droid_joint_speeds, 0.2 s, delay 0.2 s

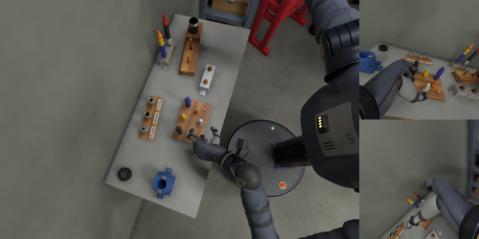R joints -29 68 80 143 68 -90 118, 387 -415 343, 81 37 -46, 37 -92 -10, 96, tips 15 -12 123, 21 106 124, 4 106 125, -13 107 122, -28 104 102. L joints 35 28 -53 128 22 -63 93, 455 -56 94, 4 -79 -61, -100 -3 -2, 37, tips 15 -11 125, 15 -82 125, 6 -44 74, -10 -40 66, -22 -39 60. Torso joints 660. Camera 491 89 763, 7 -27 -96, -100 4 -8

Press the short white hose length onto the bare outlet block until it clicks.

[0.00, 0.00, 0.00, 0.01, 0.00, -0.01, 0.01, 0.00, 0.000, 0.000, 0.000, 0.000, 0.000, 0.000, 0.000, 0.000, 0.000, 0.000, 0.000, 0.000, 0.000, 0.000, 0.000, -0.10, -0.19, -0.12, -0.19, -0.23, 0.09, -0.01, 0.70, 0.000, 0.000, 0.000, 0.000, 0.005, 0.000, 0.000, 0.000, 0.000, 0.000, 0.000, 0.000, 0.000, 0.000, 0.000, 0.000]
